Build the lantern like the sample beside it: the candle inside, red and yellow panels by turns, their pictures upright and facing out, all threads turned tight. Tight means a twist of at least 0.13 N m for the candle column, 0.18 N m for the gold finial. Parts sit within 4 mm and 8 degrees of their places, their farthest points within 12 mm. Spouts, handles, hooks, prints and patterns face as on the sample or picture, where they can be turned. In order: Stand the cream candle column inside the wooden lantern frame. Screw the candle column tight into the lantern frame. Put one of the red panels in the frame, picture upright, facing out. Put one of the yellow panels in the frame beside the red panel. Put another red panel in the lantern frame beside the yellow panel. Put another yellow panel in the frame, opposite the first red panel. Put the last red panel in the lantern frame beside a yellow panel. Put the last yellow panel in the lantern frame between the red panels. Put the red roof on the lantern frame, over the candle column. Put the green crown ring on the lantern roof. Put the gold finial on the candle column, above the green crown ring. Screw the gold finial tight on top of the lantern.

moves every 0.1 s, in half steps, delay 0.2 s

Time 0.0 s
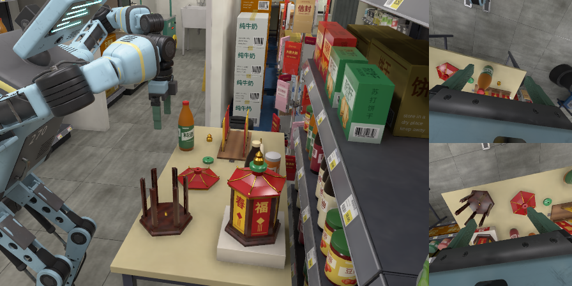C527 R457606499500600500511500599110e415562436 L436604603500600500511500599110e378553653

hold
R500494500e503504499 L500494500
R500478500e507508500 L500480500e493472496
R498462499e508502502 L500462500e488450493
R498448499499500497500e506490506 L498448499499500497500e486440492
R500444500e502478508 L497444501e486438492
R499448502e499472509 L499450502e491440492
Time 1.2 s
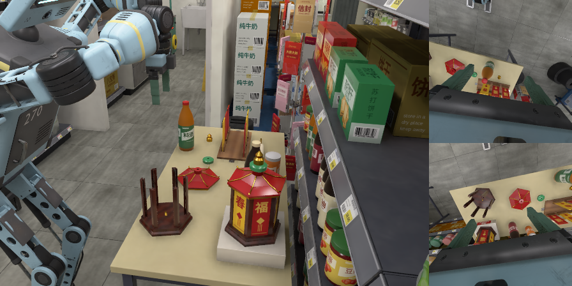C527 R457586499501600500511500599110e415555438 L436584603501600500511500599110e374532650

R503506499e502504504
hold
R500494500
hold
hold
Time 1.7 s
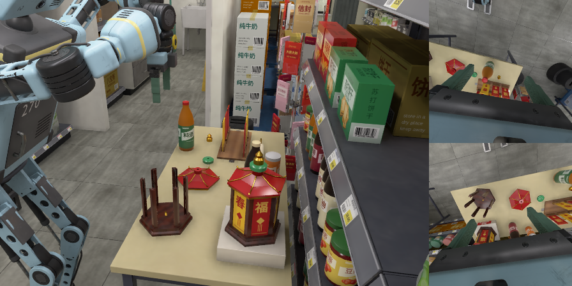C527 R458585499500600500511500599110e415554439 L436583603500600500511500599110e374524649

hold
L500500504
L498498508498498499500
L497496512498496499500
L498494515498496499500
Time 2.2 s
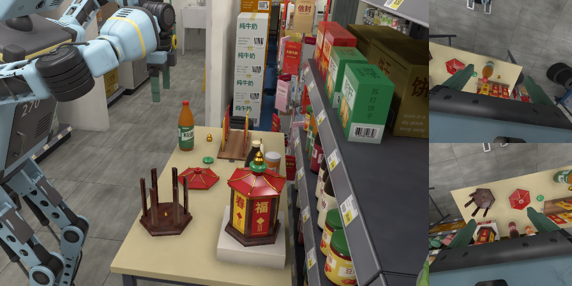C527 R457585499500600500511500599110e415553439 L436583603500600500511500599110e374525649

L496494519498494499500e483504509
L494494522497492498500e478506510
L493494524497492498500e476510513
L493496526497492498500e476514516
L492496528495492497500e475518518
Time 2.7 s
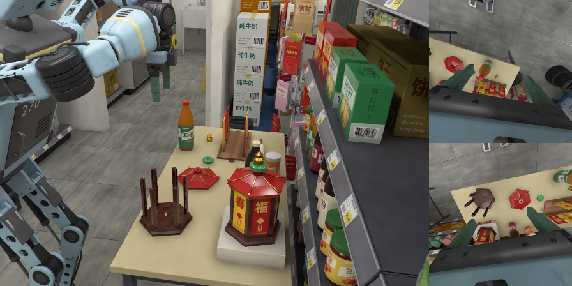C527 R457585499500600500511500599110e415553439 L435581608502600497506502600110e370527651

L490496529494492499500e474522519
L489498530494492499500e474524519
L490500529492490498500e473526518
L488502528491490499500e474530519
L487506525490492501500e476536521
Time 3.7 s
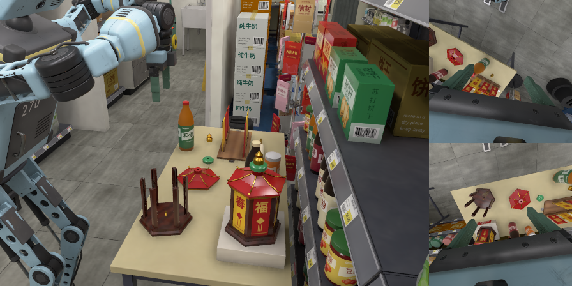C527 R457585500500600500511500599110e415553439 L429582622505598482491518598110e357542662

L497516501487500502500e502548513
L498516496487502502500e505546510
L501516491488506500500e511550509
L502514485490508501500e519550507
L505512480490508501500e526546504
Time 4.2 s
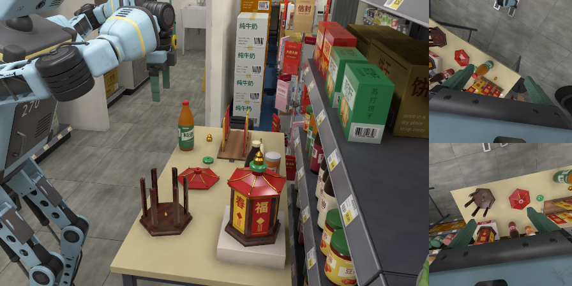C527 R457585500500600500511500599110e415553439 L428586623505595470491530595110e356554665

L510510476492510502500e529540501
L510508471495512501500e537536501
L511506470495514501500
L512500468496514500500
L512498465498514499500e543518491
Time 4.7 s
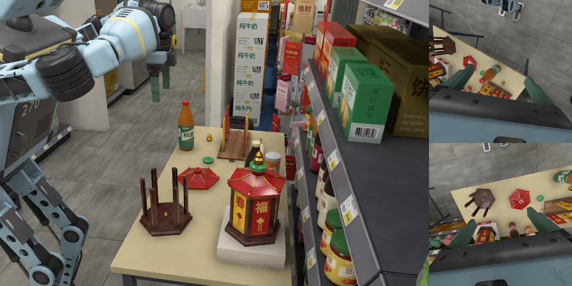C527 R457585499500600500511500599110e415553439 L430589616500593462501538593110e365567666

L512494465501516498500e546514490
Re502498501 L512492465503516499500e545502487
L512492465504516500500e545498487
L512484465507516497500e547490484
L511482467509516496500e543484484
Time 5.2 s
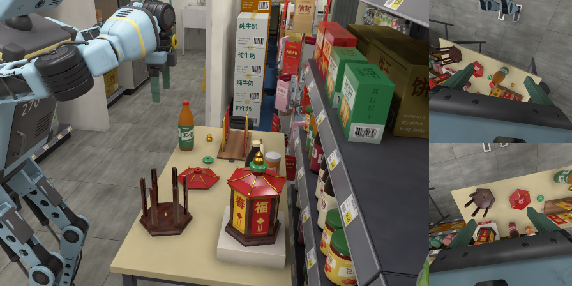C527 R457585499500600500511500599110e415553439 L433589608496593463513537592110e374570664

L509484470511516497500e541480483
L508482475511514497500e535480484
L507482476511512497500e534478483
L508478479512512496500e532472482
L507478481513510494500e525468485
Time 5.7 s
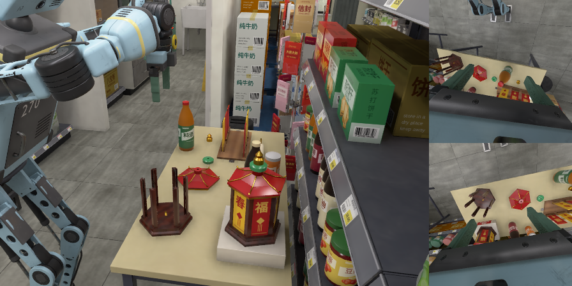C527 R457585499500600500511500599110e415553439 L436584600494596472527528592110e386566659

L505480484515508495500e523470486
Re500498500 L503478488514508497500e519468484
L503480490512508496500e514468485
L502482492512506496500e514472485
L502480492512504496500e511470486
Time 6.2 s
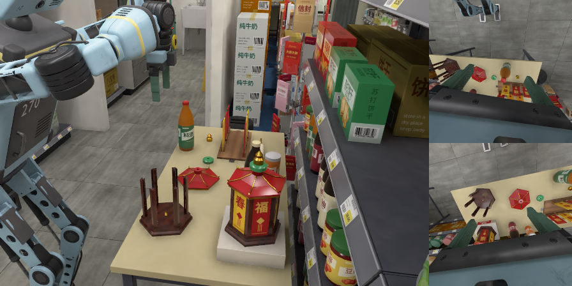C527 R457585499500600500511500599110e415552439 L438578595495599485536516592110e393558655

L501482494511504497500e507472488
L500484496509504496500e506478490
L500486496509502496500e505482491
L501488498508502498500e502480492
L500492500505500499500e501486494
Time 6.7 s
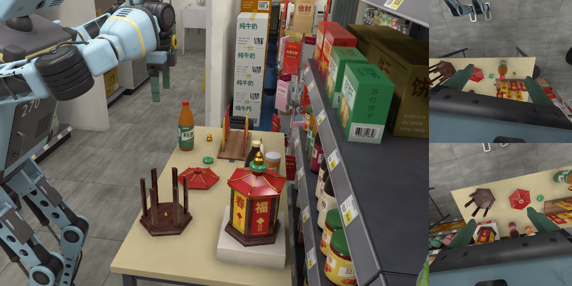C527 R457585499500600500511500599110e415553439 L438573594499600495540505592110e395551651

L500492500504500498500e499490497
L500496500e500490496
Le501498498
hold
hold
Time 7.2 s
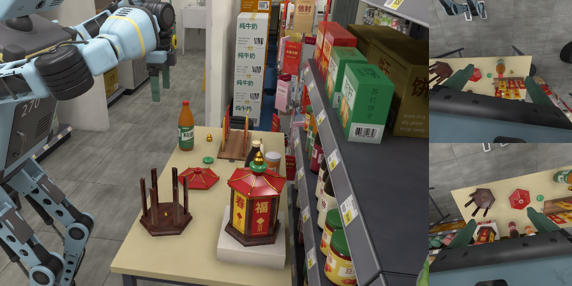C527 R457585499500600500511500599110e415553439 L438572594500600500540500591110e395547650

hold
hold
B506500496
B519499486
L505502499502500501500 B534498475
B547498466
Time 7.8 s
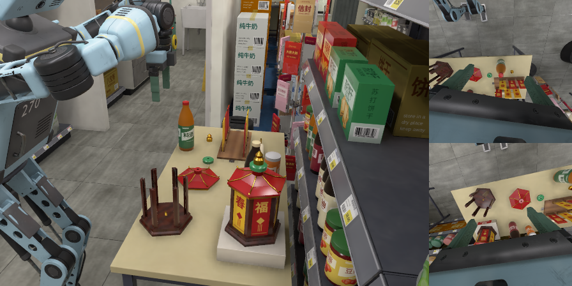C527 R458584498501600500511500599110e415553438 L439571593500600499541500591110e397548650

B555497460
B559497458
B556497459
B549497464
B538498472
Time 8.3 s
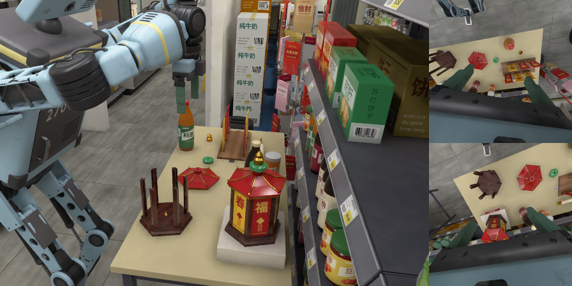C527 R481585476500600500525500597110e428553423 L475572572500600500553500585110e436548635

B525499482
hold
hold
hold
hold
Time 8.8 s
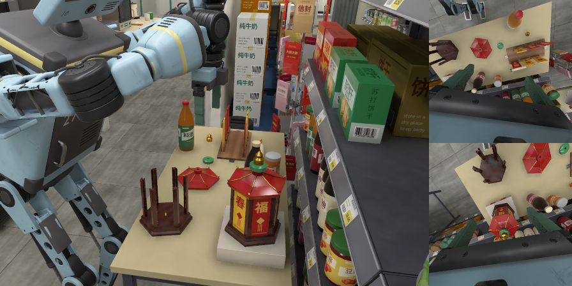C527 R492585462500600500532500595110e436553412 L494572558499600500559500581110e464548622

hold
hold
hold
L497498501
hold
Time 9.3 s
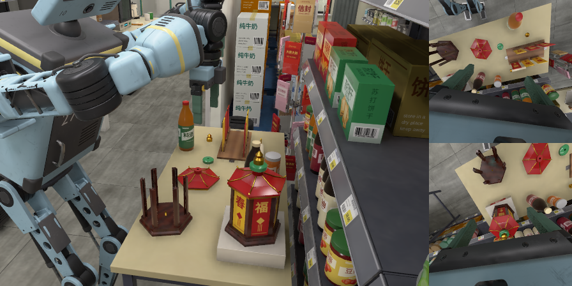C527 R491585462500600500532500595110e436553412 L492572558500600500559500581110e463548622

hold
L512500503500506500460
L523504509500514500460
L545518515500526500460
L565536523500536500460
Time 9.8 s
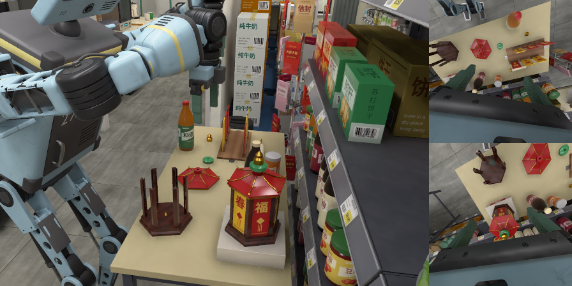C527 R491585462500600500532500595110e436553412 L494572559500600500562500579097e463548622

L586554528500546500472
L595566532500554500500
L599572534501558498500
L600574535499556497500e519522484
L599574534499556497500e520516479
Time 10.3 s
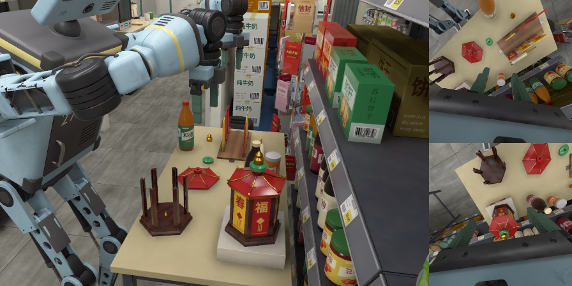C527 R491585462500600500532500595110e436553412 L514584566499600500587501549048e466554621

L597576533501556498500
L586586528501550498500
L573600523500540500500
L551612517499528497500
L533620511499520497500
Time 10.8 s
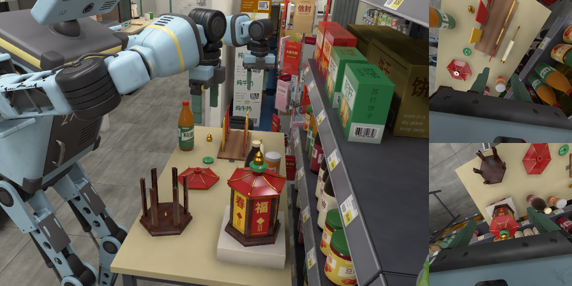C527 R491585462500600500532500595110e436553412 L538606575499600500600501503048e473560615

L521624508499512497500e512542488
L516626505501508498500e509540485
L511626502500506500500e509546482
L506622501e507550481
L503610502e507548481
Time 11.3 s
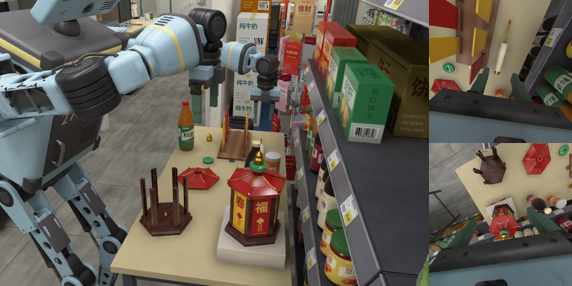C527 R491585462500600500532500595110e436553412 L546638577500600500599500488048e476571610

L502588501499502497500e505540484
L500564500e504530486
L501540498
L501520498
L500506500
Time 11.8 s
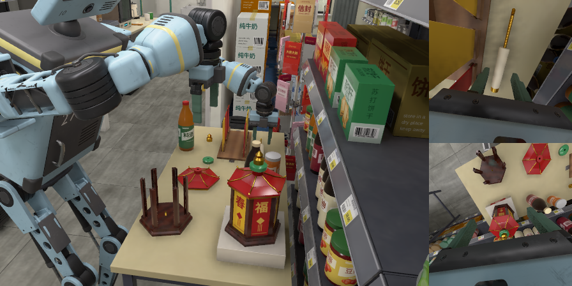C527 R491585462500600500532500595110e436553412 L547662578500600500599500486048e478583605

hold
hold
L498508499
L498520499
L497534501500498500500
L499540502
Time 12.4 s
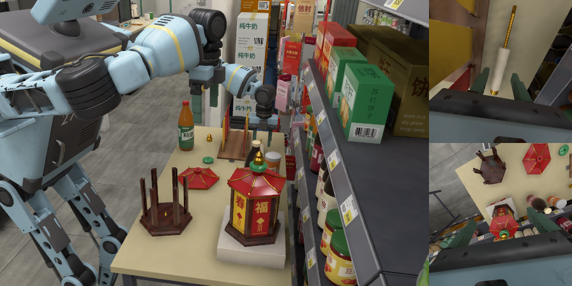C527 R491585462500600500532500595110e436553412 L547664578501600500599499487048e478584604

L498536499
L501524498
L500512500
hold
hold
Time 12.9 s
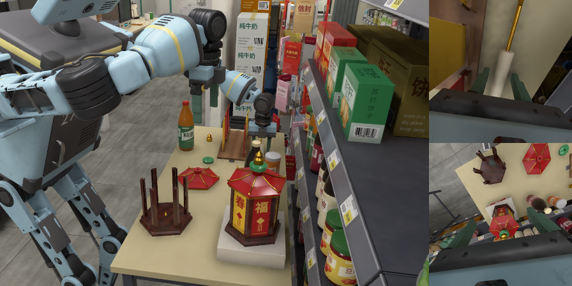C527 R491585462500600500532500595110e436553412 L546673578500600500599500487048e479589601

hold
L500498500500500500460
L500498500500500500460
L500500500500500500460
L500500500500500500467
hold
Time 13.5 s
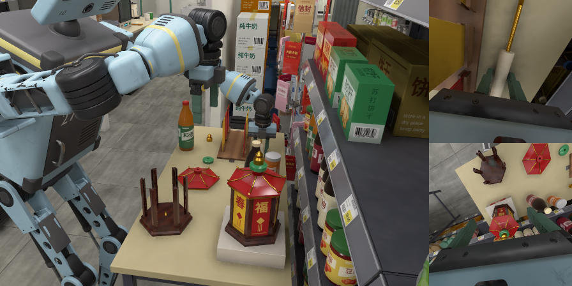C527 R491585462500600500532500595110e436553412 L546673577500600500599499487026e479589601

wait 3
R500500500500500500460 L500488500
R500500500500500500460 L500470500
R500500500500500500460 L500442500502502501500
R500500500500500500460 L498420499e498456522
R500500500500500500461 L495396492503504499500e496444526
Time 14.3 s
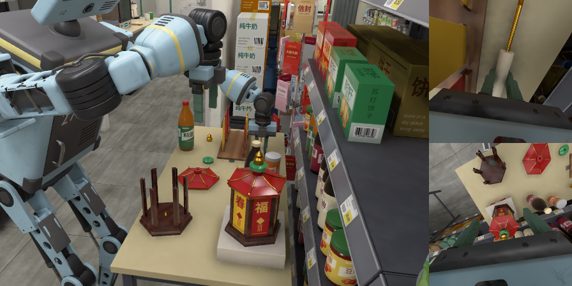C527 R491585462500600500532500595087e436553412 L546671577501600500599499487024e478588602

L487384490507510500500e493442526
L483376482513516498500e493442519
L473384475518522497500e494448513
L465390460523532493500e496448507
L453406450530542490500e497452501
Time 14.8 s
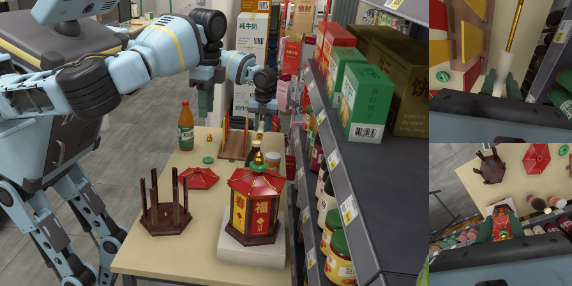C527 R491585462500600500532500595034e436553412 L544644575501600506598500480024e477574609

L448428443534550486500
L447454437535552481500
L446480435532552477500
L449492434530552474500
L447504433528554473500
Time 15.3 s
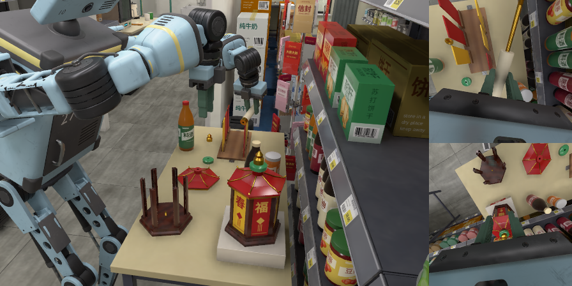C527 R491585462500600500532500595034e436552412 L532621562520594529583499444024e477563609

R499498502 L446512430525554471500e516496465
R497496505500494500500 L448522427520554467500e519502458
R494494513500488500500e500486504 L448526427517552464500e522510452
R492502528500476500500e497474510 L447530426513552463500e522520443
R489512542500462500500e500474516 L446532423509554461500e522528436
